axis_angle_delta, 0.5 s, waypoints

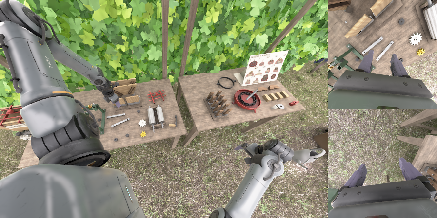R 628 -132 223, 0 0 -100, 0 100 0, 94. L 133 631 199, 0 0 -100, 36 -93 0, 50. Base. Head 57 60. Camera 196 56 904, 27 42 -87, 84 -54 0

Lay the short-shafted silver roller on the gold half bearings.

right position: 0.0 0.0 0.0
left position: 12.1 -8.4 -1.2; rotation: 0.01 0.00 1.00 19.9; gripper: 5.9
base: 0.0 0.0 0.0
head: -0.1 0.0
